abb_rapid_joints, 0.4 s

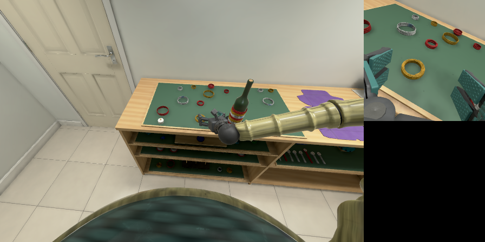R joints 103 47 51 134 4 63 108, 690 -103 114, 85 24 -46, 27 -96 0, 104. Torso joints 660. Base. Camera 129 6 687, 67 6 -74, 8 -100 0
MoveAbsJ [102.5,46.6,51.2,134.0,3.6,63.4,108.3], vmax, fine, tool0;
g_MoveTo 103.6;
Set_torso [660.4];
Set_base [0.0,0.0,0.0];

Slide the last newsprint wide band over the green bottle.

MoveAbsJ [100.5,36.9,55.0,122.0,8.7,60.2,109.0], vmax, fine, tool0;
Set_base [0.1,0.0,0.0];
